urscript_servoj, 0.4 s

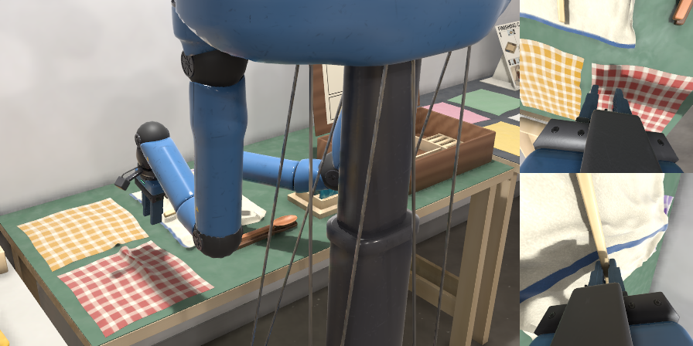R joints -31 9 83 -30 -66 -51, 568 -46 835, 60 -17 -78, 79 2 61, 12. L joints -3 -3 120 -1 -107 -87, 436 198 917, 17 0 -98, -98 1 -17, 30. Torso joints 727. Base. Camera -855 792 1678, 74 -53 -42, -59 -81 -1
servoj([-0.5342, 0.1527, 1.4437, -0.5253, -1.1484, -0.8879]) # right
rq_move(223) # right
servoj([-0.0559, -0.0540, 2.0936, -0.0105, -1.8650, -1.5247]) # left
rq_move(175) # left
set_torso([0.727])
set_base([0.000, 0.000, 0.0000])

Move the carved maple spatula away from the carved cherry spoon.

servoj([-0.5318, 0.1499, 1.4270, -0.5232, -1.1227, -0.8929]) # right
rq_move(231) # right
set_base([0.000, 0.000, -0.0004])
